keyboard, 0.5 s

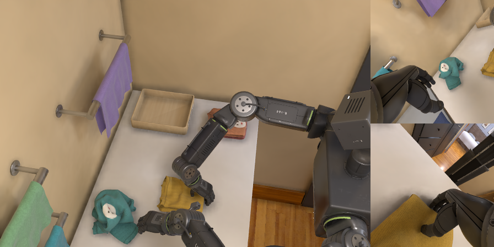R 56 1303 792, -21 98 3, 97 21 -10, 42, tips 12 12 105, 17 66 105, 3 67 105, -10 67 102, -23 69 92. L -94 1118 566, -12 99 6, 89 14 -44, 40, tips 13 -13 105, 18 -65 106, 3 -66 106, -11 -66 102, -23 -68 92. Base. Camera 2121, 0 75 67, 100 0 0

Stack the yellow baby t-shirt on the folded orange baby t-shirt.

R> f2 x10 thumb 0 5 0 index 0 -5 0 middle 0 -5 0 ring 0 -5 0 little 0 -5 0
